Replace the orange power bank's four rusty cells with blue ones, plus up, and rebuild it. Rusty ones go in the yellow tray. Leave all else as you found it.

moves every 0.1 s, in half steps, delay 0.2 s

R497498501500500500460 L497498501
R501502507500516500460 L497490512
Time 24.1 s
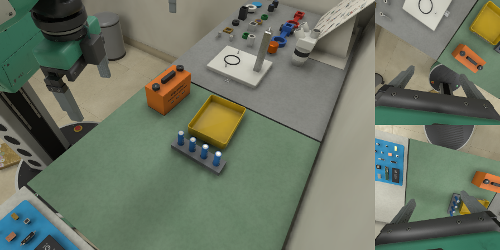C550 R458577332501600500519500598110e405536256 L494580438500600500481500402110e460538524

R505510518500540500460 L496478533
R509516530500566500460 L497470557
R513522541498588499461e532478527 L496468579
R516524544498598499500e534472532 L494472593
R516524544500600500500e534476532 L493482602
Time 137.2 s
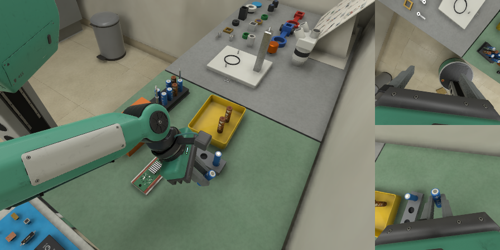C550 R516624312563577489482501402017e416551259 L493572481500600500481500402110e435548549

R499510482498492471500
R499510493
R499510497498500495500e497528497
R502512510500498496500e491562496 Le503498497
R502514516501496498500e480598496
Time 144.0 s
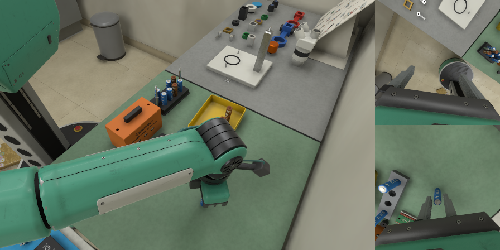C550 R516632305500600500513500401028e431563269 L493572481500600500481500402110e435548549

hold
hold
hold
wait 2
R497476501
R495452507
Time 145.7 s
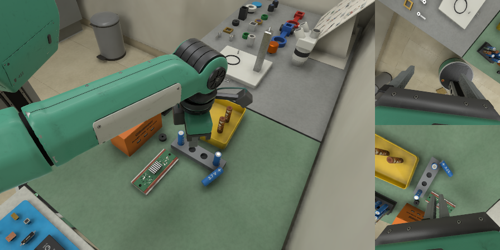C550 R507612331500600500513500401007e433552273 L493572481500600500481500402110e435548549

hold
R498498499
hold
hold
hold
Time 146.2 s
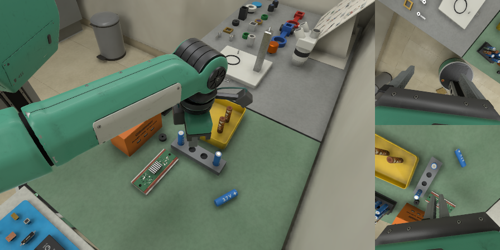C550 R507612330500600500513500401007e433552273 L493572481500600500481500402110e435548549

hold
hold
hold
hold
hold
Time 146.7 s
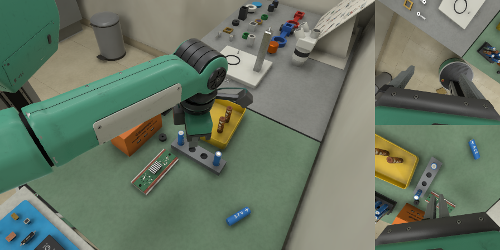C550 R507612330500600500513500401007e433552273 L493572481500600500481500402110e435548549

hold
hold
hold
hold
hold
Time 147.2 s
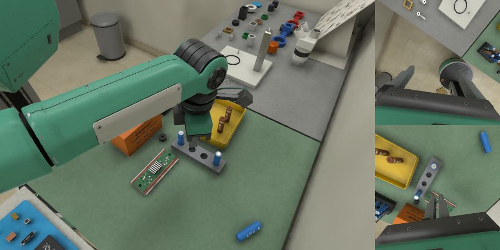C550 R507612330500600500513500401007e433552273 L493572481500600500481500402110e435548549

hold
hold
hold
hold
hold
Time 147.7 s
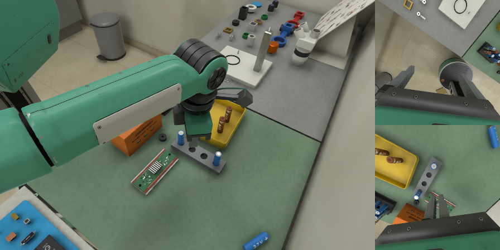C550 R507612330500600500513500401007e433552273 L493572481500600500481500402110e435548549

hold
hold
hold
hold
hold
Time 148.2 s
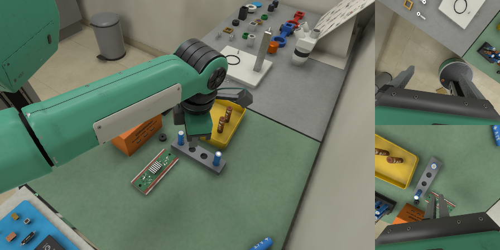C550 R507612330500600500513500401007e433552273 L493572481500600500481500402110e435548549

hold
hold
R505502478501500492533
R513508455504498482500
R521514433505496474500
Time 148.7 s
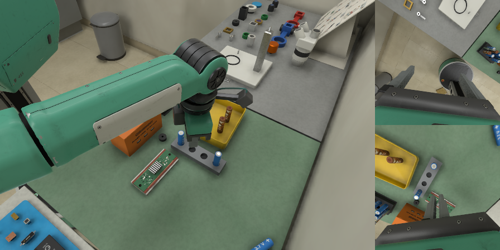C550 R508612330501600500514500401008e433552273 L493572481500600500481500402110e435548549

R528516416505498467500
R529516408505498463500
R530518406506496461500
R531516404506496461500
R530516406507496464500e442526464
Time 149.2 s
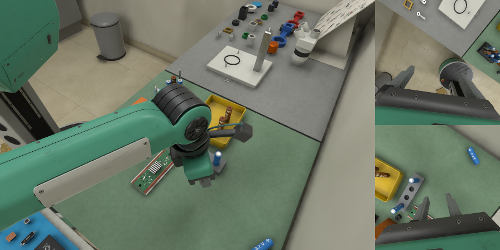C550 R515616309529596505516500401040e420557261 L493572481500600500481500402110e435548549

R531514409507496464500
R533514410507498464500
R534520417506498466500
R535528430506498470500
R538538458505498478500
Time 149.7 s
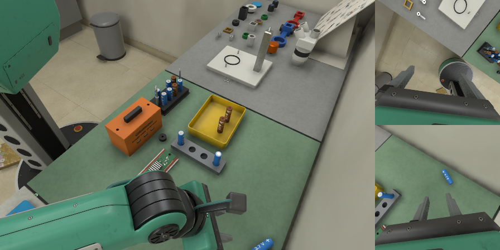C550 R524621283559580512519500402040e404566251 L493572481500600500481500402110e436549548

R538544482501500487500
R533540499500500496500
R526532505
R514518504
hold
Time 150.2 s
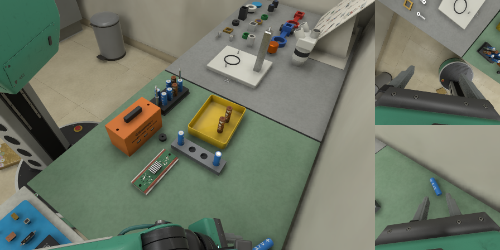C550 R535632275569571515521500402040e405574251 L493572481500600500481500402110e436549548

hold
hold
hold
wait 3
R510506507500498500500
R526516511500496500500
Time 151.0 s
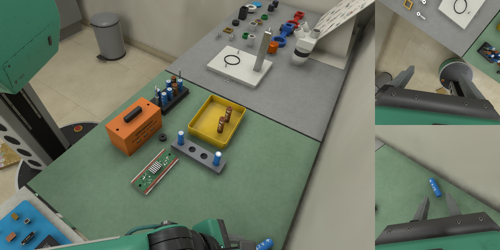C550 R536633275569571515521500402040e407576253 L493572481500600500481500402110e436549548

R530522511500494500500
R527520507
R521516507
R515514506
R512512503
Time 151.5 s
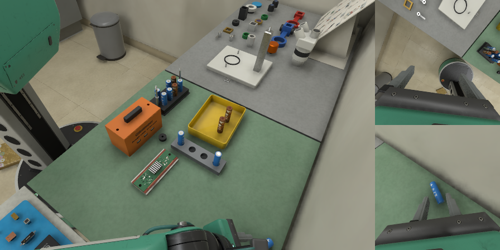C550 R542638278568571517524500403040e413579256 L493572481500600500481500402110e436549548

R512512503
R506508502
hold
R497498501
R497498501500498500468
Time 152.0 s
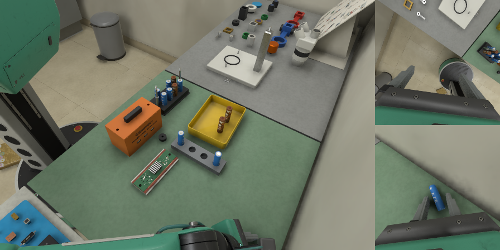C550 R546642279568571517524500403040e417581259 L493572481500600500481500402110e436549548

hold
hold
hold
hold
hold
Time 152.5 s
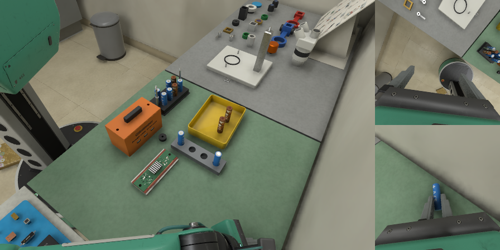C550 R546642279568571518525500403017e417582259 L493572481500600500481500402110e436549548

R491478505
R482460512
R463460521
R445472531
R434484537
R428494541
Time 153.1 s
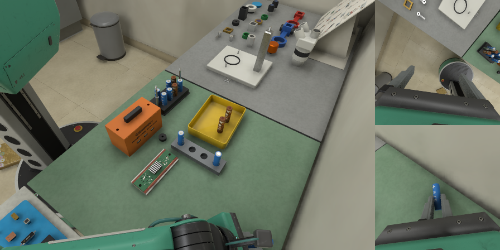C550 R542636281568571517525500403017e413578256 L493572481500600500481500402110e436549548

R422498545e454486476
R424498545
R424498543
R425498542
R428502541
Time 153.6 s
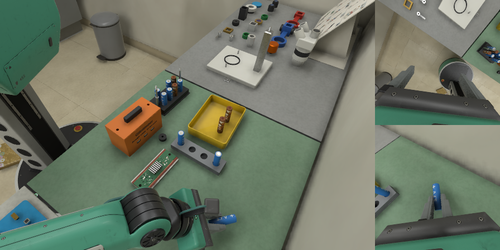C550 R524634291569571517524500403017e400574249 L493572481500600500481500402110e436549548

R433510539
R456522527500500500500
R479532513
R491530505e504504502
R497520501
